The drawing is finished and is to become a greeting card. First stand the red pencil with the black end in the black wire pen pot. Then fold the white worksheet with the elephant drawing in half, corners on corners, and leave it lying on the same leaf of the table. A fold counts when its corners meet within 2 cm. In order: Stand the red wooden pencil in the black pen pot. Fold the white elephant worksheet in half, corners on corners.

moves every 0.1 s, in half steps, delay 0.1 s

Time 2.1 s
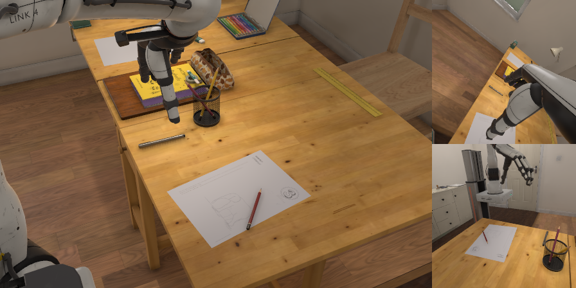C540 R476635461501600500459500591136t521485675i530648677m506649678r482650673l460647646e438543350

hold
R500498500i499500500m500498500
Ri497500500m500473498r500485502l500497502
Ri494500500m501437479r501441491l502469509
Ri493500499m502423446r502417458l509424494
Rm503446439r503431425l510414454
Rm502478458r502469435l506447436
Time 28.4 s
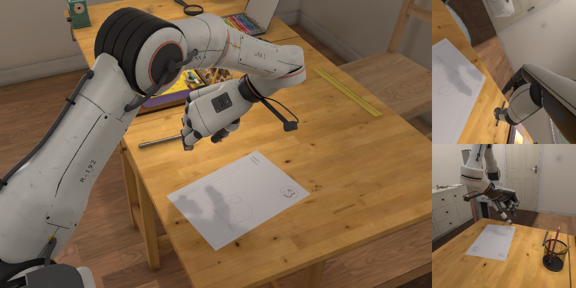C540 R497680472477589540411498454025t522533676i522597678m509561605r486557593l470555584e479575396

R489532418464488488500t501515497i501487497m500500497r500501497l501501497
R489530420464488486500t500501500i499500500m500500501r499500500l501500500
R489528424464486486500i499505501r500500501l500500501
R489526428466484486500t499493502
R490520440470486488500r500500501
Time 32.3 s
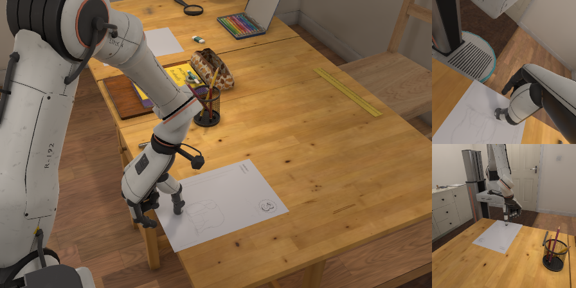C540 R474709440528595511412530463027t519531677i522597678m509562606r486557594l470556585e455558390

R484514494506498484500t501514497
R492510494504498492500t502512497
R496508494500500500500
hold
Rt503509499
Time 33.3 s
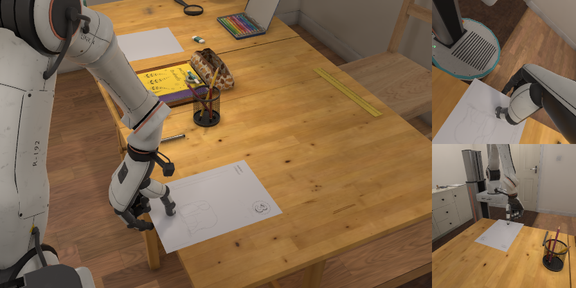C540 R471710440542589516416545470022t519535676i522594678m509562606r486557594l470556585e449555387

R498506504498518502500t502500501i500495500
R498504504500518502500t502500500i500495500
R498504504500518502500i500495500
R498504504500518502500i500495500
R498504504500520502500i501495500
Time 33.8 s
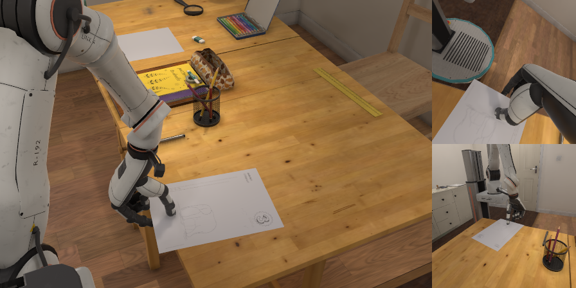C540 R470710441544589508412545484021t519532676i522587678m509562606r486557594l470556585e449556388

R498504502500518502500i501495500
R498502500i501495500
R498502498498504502500t502501500i500495500
Ri500495500
R498504496i500494500
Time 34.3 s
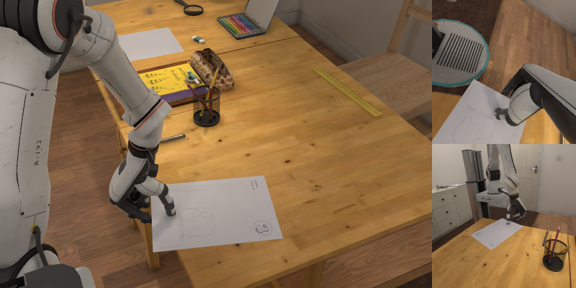C540 R469710442545589503411545494018t520532676i523579679m509562606r486557594l470556585e449556389

R496504496500500502500i501494499
Ri501494498
R498502496t502508500i501495499m500500499r500500499
Rt502513499i501497499m500500496r500501497l500500497
R498502496m500499495r500500496l501500496
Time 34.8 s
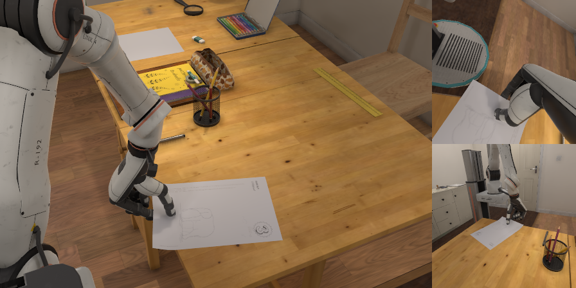C540 R469711442545589503411545494013t520530677i525566676m509562606r486557594l470556585e449556389

R496504494t502513498i501496498m500500495r500500496l501501496
Rt501510498i500498499m500500495r500500496l501501496
R496504496m500500496r500500496
R496504496m500501496r500501497l500501497
R496502496t501509499i500499500r500501497
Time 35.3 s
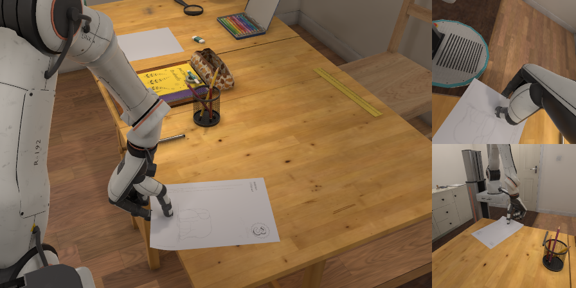C540 R469710442545589503411545494006t520536676i525564675m509562597r486557587l470557579e449556388

Rt501510499i500498500m500501497r500501497l500501498
R498498498t502510499i501497499m500500497r500501497l500501497
R500492498t502513498i501495498m500501496r499501497
R502486498r499501497l500501497
R506480498m500501497r499501497
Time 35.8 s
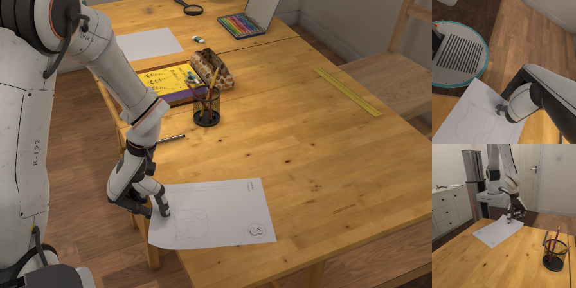C540 R468709442544590503411545494000t521542676i526561674m509563592r486559583l469558575e449555387

R506476500t501510498r500502498
R506478500
R506478500r500502499
R506482498
R508484500500502502500
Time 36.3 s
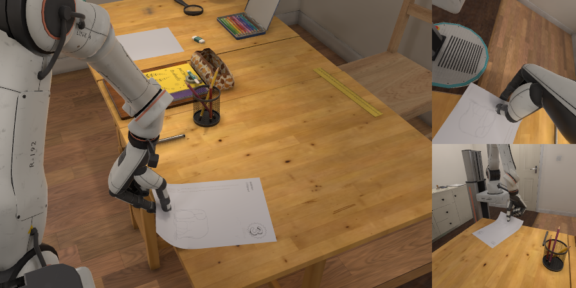C540 R470704442544590503410544494000t521543676i526561675m509564589r486561580l469559573e448553384

R510482502502506512500
R512476504504512522500
R516470504504516528500
R518468504504518532500
R520468504502512534500
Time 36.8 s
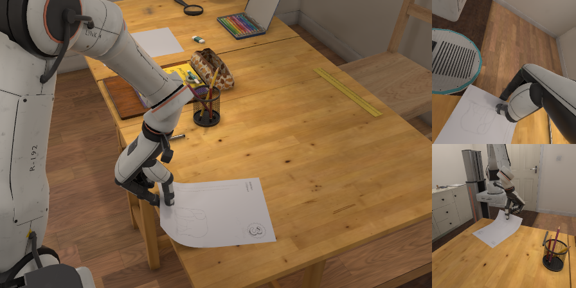C540 R472698443531595502405531502000t521543676i526561675m509564589r486561580l469559572e452552381

R522470504498506536500
R526470504496504538500
R528472504494502540500
R530474504494500540500
R530476504494500538500
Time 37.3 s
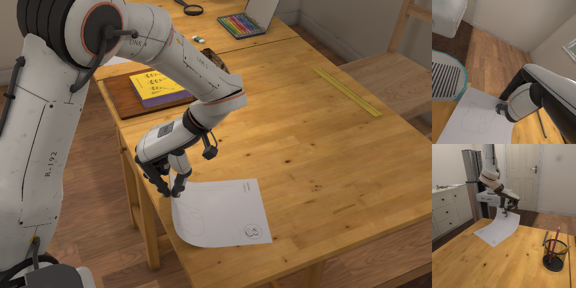C540 R476689444498600500400498508000t521542676i526561674m509564589r486561580l469559572e464558384

R530478504492500538500
R532480504492500538500
R534486504492502540500
R536490504494502540500
R544494504494500540500
